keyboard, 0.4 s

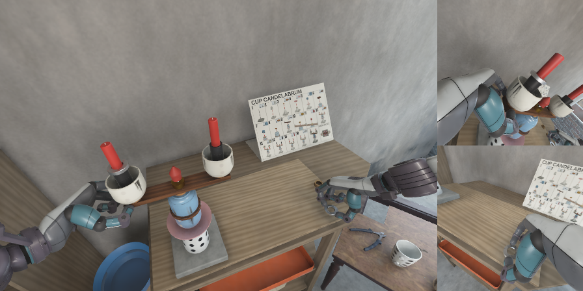R 323 613 411, -30 94 -17, -47 1 88, 21, tips 25 27 135, 26 81 136, 9 54 80. L -235 362 297, 88 37 28, 30 0 -95, 19, tips 25 -30 133, 26 -85 136, 9 -55 78. Camera 652, -6 59 80, 100 10 0

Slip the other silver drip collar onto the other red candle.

R> a35 r49 s5 x15 middle 0 1 0 L> x15
